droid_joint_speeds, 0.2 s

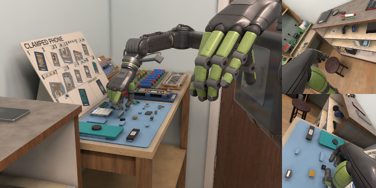R joints 92 60 -93 113 92 -51 -2, 457 -168 41, -2 1 -100, 59 81 0, 9, tips 17 30 107, 18 64 108, 7 43 74, -10 40 66, -21 39 60. L joints 169 80 -116 129 95 -115 73, 297 370 276, 0 0 -100, -83 -55 0, 96, tips 15 12 123, 21 -106 124, 4 -106 125, -13 -107 122, -28 -104 102. Torso joints 285. Base. Camera 439 792 388, -4 -96 -29, -100 4 1

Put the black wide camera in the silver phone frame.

[-0.03, -0.05, -0.18, -0.01, -0.18, 0.18, 0.11, 0.91, 0.000, 0.000, 0.000, 0.000, 0.000, 0.000, 0.000, 0.000, 0.000, 0.000, 0.000, 0.000, 0.000, 0.000, 0.000, -0.01, 0.02, -0.01, 0.02, -0.01, 0.00, 0.00, 0.00, 0.000, 0.000, 0.000, 0.000, 0.000, 0.000, 0.000, 0.000, 0.000, 0.000, 0.000, 0.000, 0.000, 0.000, 0.000, 0.007, 0.000, 0.000, 0.00]
